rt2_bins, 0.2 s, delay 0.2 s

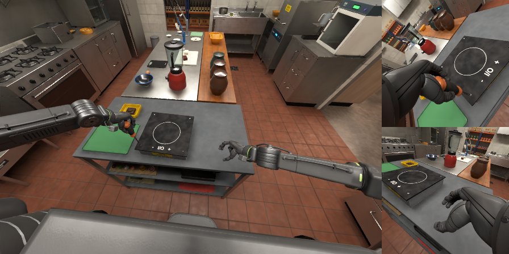R 416 -118 173, -10 51 -85, 98 21 1, 44, tips 13 11 105, 20 68 105, 6 68 105, -8 34 55, -18 33 50. L 462 330 252, -3 2 -100, -96 28 3, 25, tips 13 -19 104, 20 -55 105, 5 -57 105, -9 -36 47, -18 -35 43. Base. Head 6 52. Camera 127 7 723, 62 6 -78, 10 -99 0

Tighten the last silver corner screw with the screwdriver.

0 128 128 128 128 128 128 115 128 128 128 128 128 128 128 128 128 128 128 128 128 128 128 128 129 128 128 128 59 225 128 128 128 128 128 128 128 128 128 128 128 128 128 128 128 128 128 128 128 128
